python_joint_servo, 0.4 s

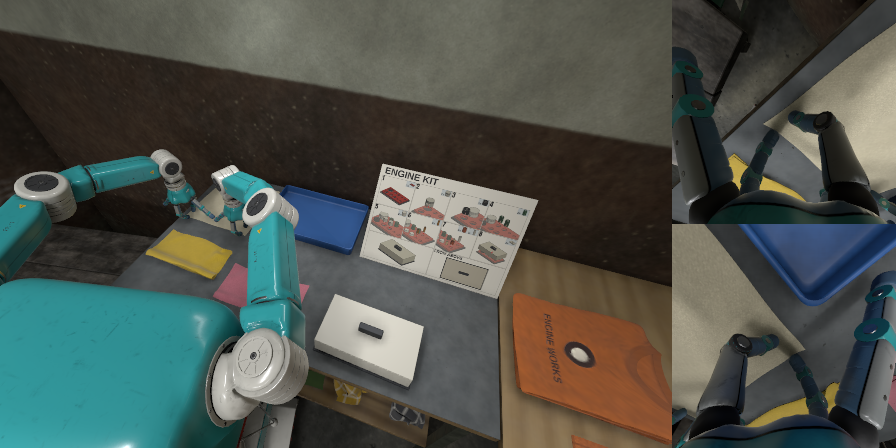R joints 101 11 -106 45 -62 70 59, 565 -8 13, 2 0 -100, -98 18 -2, 21, tips 0 -17 123, 96 0 108, 0 18 123, -97 0 108. L joints 89 35 -90 54 -79 74 25, 616 200 13, 4 0 -100, 98 -19 4, 19, tips 0 16 124, 96 0 108, 0 -17 123, -92 0 112. Torso joints 357. Base. Camera -98 -379 782, 69 6 -72, 11 -99 3
right.servo_j([1.768, 0.184, -1.842, 0.791, -1.089, 1.224, 1.035])
right.gripper.move(0.021)
right.move_thumb(0.000, -0.017, 0.123)
right.move_index(0.096, 0.000, 0.108)
right.move_middle(0.000, 0.018, 0.123)
right.move_ring(-0.097, 0.000, 0.108)
left.servo_j([1.561, 0.603, -1.574, 0.937, -1.386, 1.300, 0.434])
left.gripper.move(0.019)
left.move_thumb(0.000, 0.016, 0.124)
left.move_index(0.096, 0.000, 0.108)
left.move_middle(0.000, -0.017, 0.123)
left.move_ring(-0.092, 0.000, 0.112)
torso.move(0.357)
base.move(0.000, 0.000, 0.000)

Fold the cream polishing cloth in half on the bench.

right.servo_j([1.755, 0.162, -1.837, 0.726, -1.085, 1.244, 0.997])
right.gripper.move(0.008)
right.move_thumb(0.000, -0.010, 0.123)
right.move_middle(0.000, 0.010, 0.123)
left.servo_j([1.560, 0.568, -1.569, 0.865, -1.380, 1.310, 0.397])
left.gripper.move(0.000)
left.move_thumb(0.000, 0.007, 0.123)
left.move_index(0.097, 0.000, 0.108)
left.move_middle(0.000, -0.009, 0.123)
left.move_ring(-0.096, 0.000, 0.108)
